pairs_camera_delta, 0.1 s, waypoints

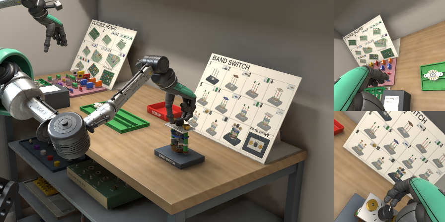R 38 24 1516, -1 94 34, 79 -20 58, 37, tips 15 21 124, 23 73 126, 6 73 125, -10 40 66, -21 39 59. L -425 -248 1824, -1 94 34, -39 31 -87, 96, tips 15 12 123, 21 -106 124, 4 -106 125, -13 -107 122, -28 -104 102. Base. Camera 1525, 1 -94 -34

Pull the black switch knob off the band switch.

R: position x=+0 y=+2 z=+1 rotation rx=-0.1 ry=-0.4 rz=-0.2 thumb thumb_x=+0 thumb_y=+1 thumb_z=+0 index index_x=+0 index_y=-1 index_z=+0 middle middle_x=+0 middle_y=+0 middle_z=+0 ring ring_x=+0 ring_y=+0 ring_z=+0 little little_x=+1 little_y=+0 little_z=-1 | L: position x=+0 y=+0 z=+0 | base forward=+0 left=+1 turn_left=+0.0
